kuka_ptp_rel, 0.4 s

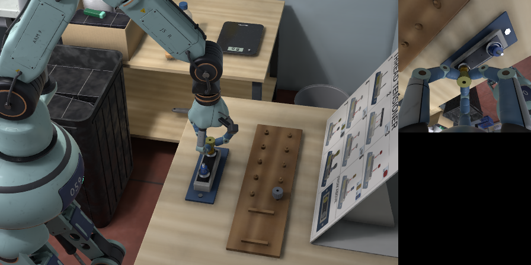R joints -10 20 115 -2 39 170, 419 76 66, 0 0 -100, -93 -37 0, 18, tips 0 -18 132, 15 8 132, -14 9 132. Torso joints 292. Base. Camera 718 -1069 1182, -20 71 -67, 97 24 -4

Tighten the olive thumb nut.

PTP_REL {A1 0.04, A2 -0.18, A3 0.26, A4 0.00, A5 -0.20, A6 -22.54}
GRIP(27.1)
SET_thumb({thumb_x 0.0, thumb_y -7.3, thumb_z 2.1})
SET_index({index_x 7.2, index_y 4.3, index_z 2.3})
SET_middle({middle_x -6.2, middle_y 5.9, middle_z 2.8})
